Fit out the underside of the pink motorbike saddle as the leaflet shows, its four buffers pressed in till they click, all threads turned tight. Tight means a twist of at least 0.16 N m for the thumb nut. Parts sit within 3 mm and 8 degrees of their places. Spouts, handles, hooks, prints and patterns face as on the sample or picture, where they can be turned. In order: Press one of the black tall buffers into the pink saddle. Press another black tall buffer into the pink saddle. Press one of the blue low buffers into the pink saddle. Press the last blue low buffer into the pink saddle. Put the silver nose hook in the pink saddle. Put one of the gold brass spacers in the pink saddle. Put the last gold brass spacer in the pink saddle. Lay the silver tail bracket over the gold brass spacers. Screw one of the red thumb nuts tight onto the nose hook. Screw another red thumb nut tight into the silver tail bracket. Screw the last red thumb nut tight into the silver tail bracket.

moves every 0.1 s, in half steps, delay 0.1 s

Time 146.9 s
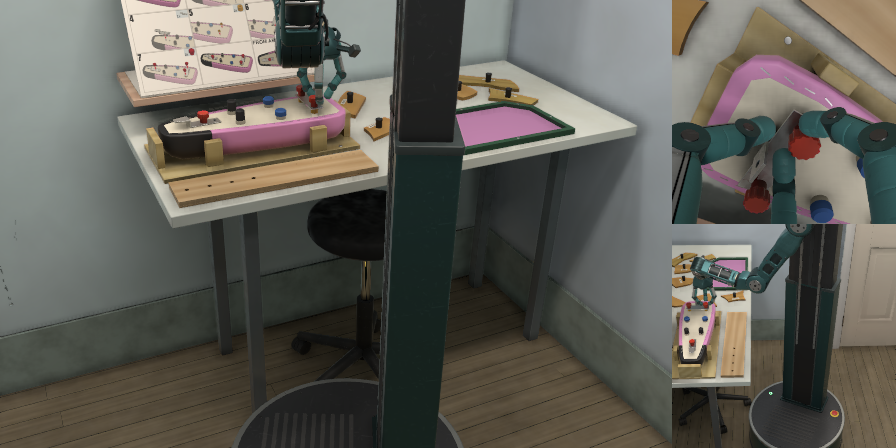C530 R487655678500600499411500455023t500483650i520511652m483510651e479602605

R468498494m498501501
R491502464i488493496m497502501
R505502446i491495497
R524502468
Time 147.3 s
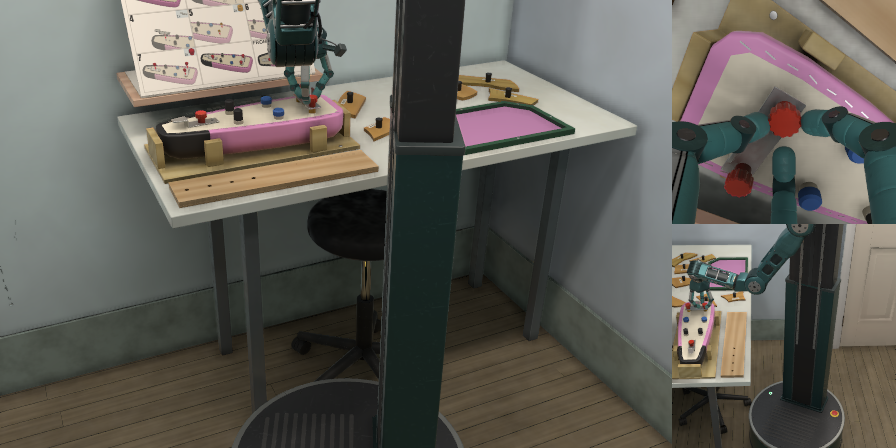C530 R480654676501600500411501455025t500478652i519511652m484509651e477602604

R537504502t500508498i501500500
R539500525t500506498i503502501
R531500532t500502499
R493502535m506497498
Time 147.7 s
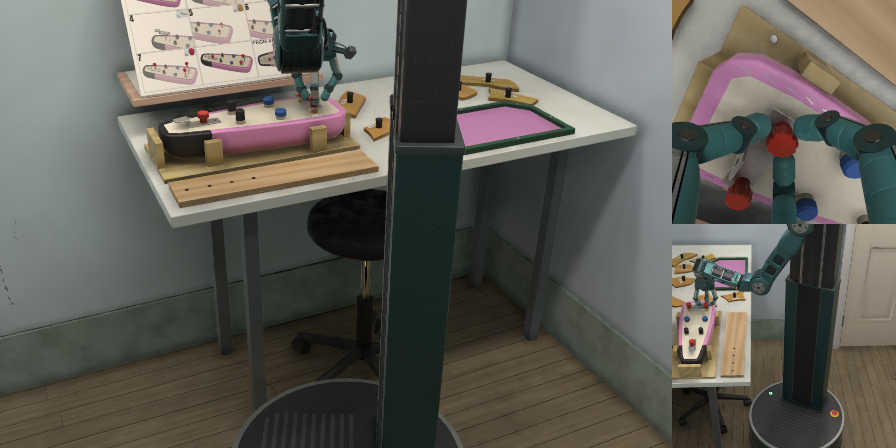C530 R486654675500600500411500455026t500481651i516509650m477513653e480603602

R452502530t500499501m506497498
R450498511m502499500
R465500493i491495498
R482500464i488493496m499501500
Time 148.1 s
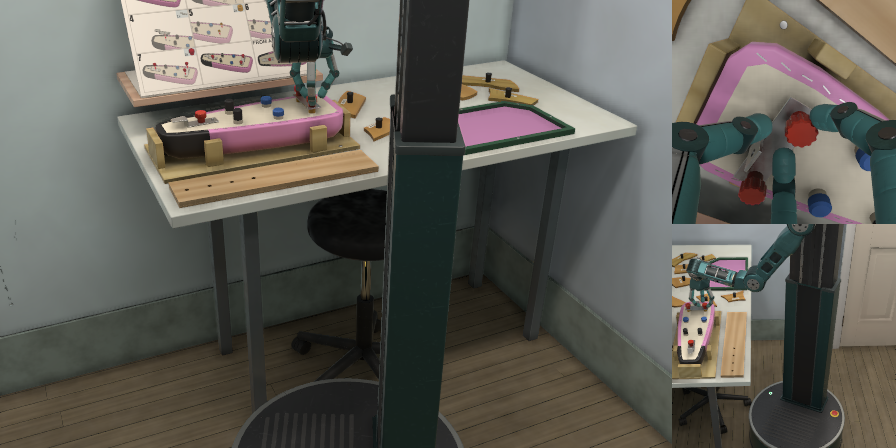C530 R483654679500600499411500455030t500481651i527515654m483510651e477600607

R499502447i489494496
R513502476i493496497
R522504509t500508497i499500500
R513500518t500508496i503502501
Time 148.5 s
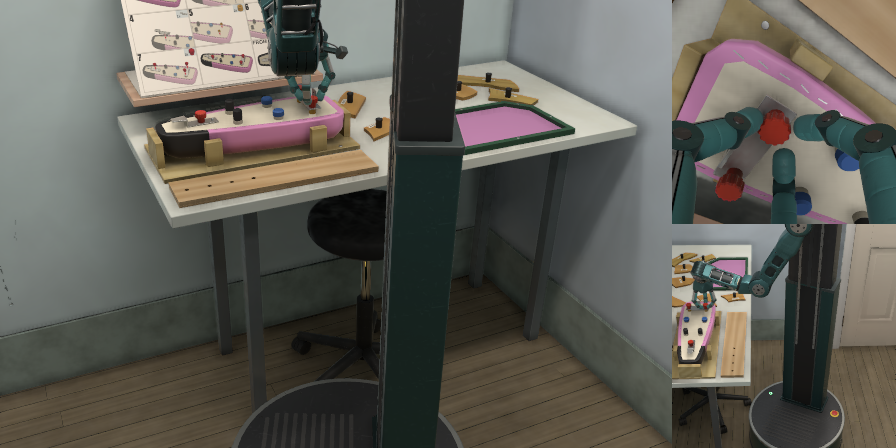C530 R482654674500600500411501455025t500475653i514508650m482510651e478604600

R505500511t500506497i502501501
Ri502501501
hold
hold
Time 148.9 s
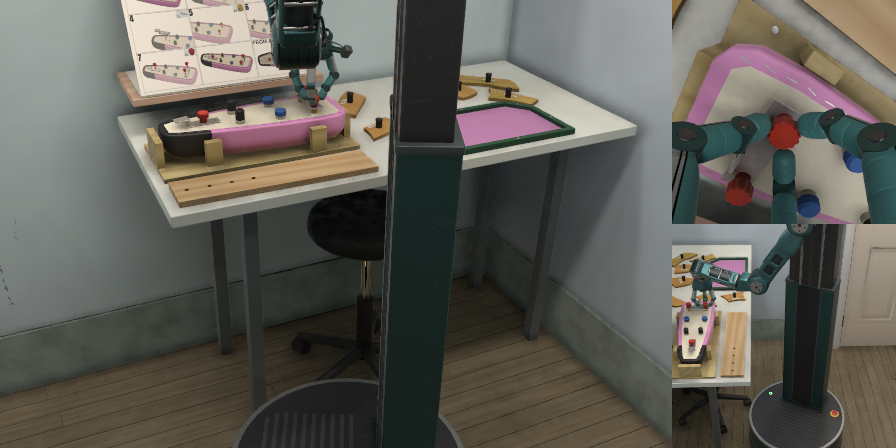C530 R484655676500600500411500455025t500480651i518510651m482510651e478603604

R502500499
R504500498500498500500i498499499
R504500498500484500500t500503499
R502500499500472500500t500497502i501500501m500500502
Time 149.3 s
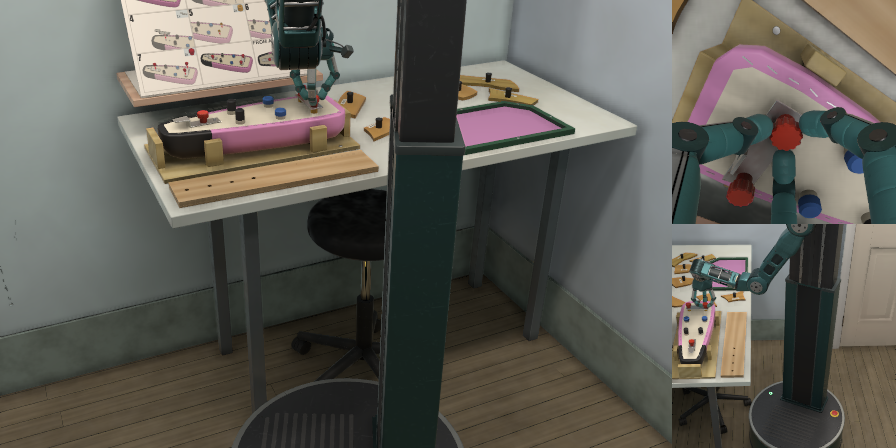C530 R484655676500600500411500455024t500482650i519511652m482510651e478603603

R502500499500478500500t500495502m501499502
R500502500m502499501
Rm504497500
Rm503499500
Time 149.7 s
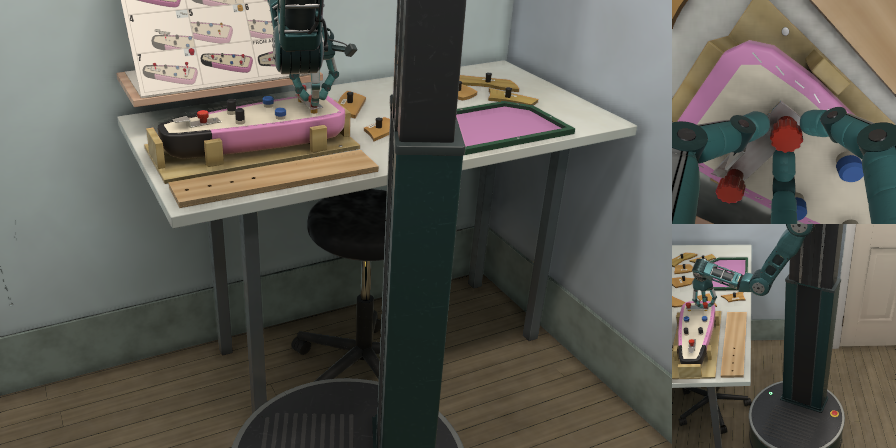C530 R484655676500600500418500442027t500478652i520512653m482510653e479604601

Rt500512495i484491492m515491492
R502500499500506500500t500523489i471483481m528484480
R502500499500532500500t500530482i463478469m536479468
R502498499500560500500t500523486i467481474m533481472
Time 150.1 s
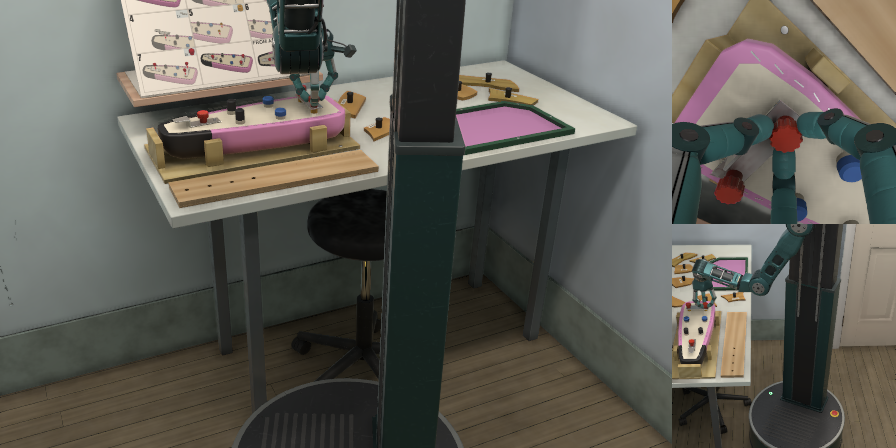C530 R484655676500600499417500444019t500483650i517510652m486508652e479604601

R500498500502576499500t500523485i466481473m534481471
R501498502500578500500t500524485i465480472m535480470
R499496503500578500500i465480471
R498496501500574500500t500519489i472484480m528484479
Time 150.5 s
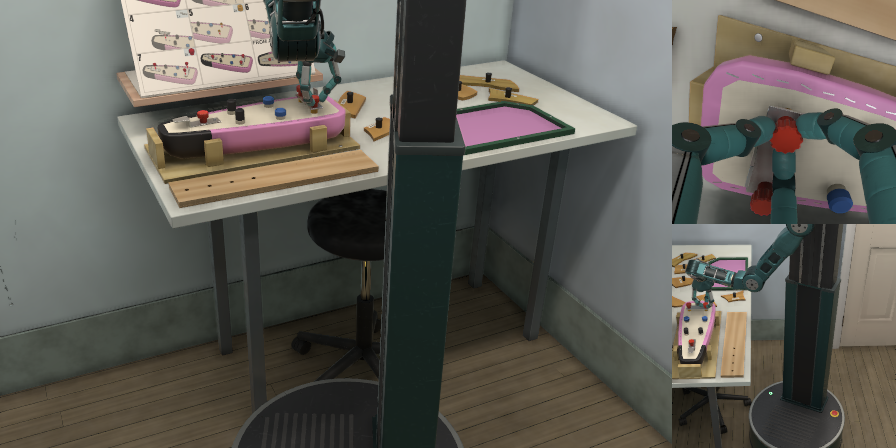C530 R484655676500600500400500491018t500484650i517510651m486508651e477599609

R500496500500546500500t500507497i489494495m510494495
R501496502500518500500t500499500i500500501m499500500
R499496503t500498500i501500500
R498496501m499501499
